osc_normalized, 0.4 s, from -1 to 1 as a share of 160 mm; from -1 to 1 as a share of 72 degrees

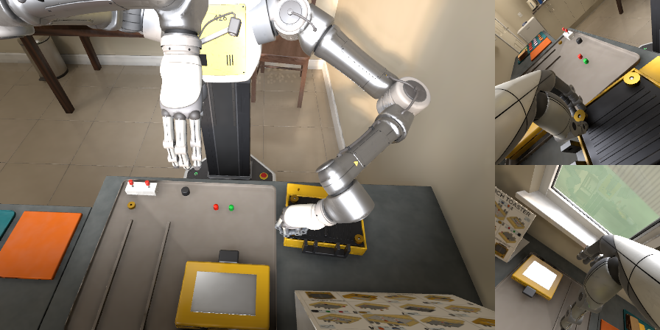R 561 38 443, 0 0 -100, 100 0 0, 104, tips 9 -10 133, 25 112 135, 7 113 135, -11 113 131. L 550 263 66, 1 0 -100, 15 99 0, 17, tips 16 -33 134, 26 -67 136, 7 -66 135, -11 -45 64. Base. Camera 949 150 836, -64 -3 -77, -4 100 0

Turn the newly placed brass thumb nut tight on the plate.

[0.000, 0.000, 0.000, 0.000, 0.000, 0.000, -1.00, 0.000, 0.000, 0.000, 0.000, 0.000, 0.000, 0.000, 0.000, 0.000, 0.000, 0.000, 0.000, 0.000, -0.003, 0.002, -0.008, -0.003, -0.644, 0.96, -0.005, 0.011, 0.004, -0.004, -0.011, 0.002, 0.000, 0.000, 0.000, 0.000, 0.000, 0.000, 0.000, 0.000, 0.000]
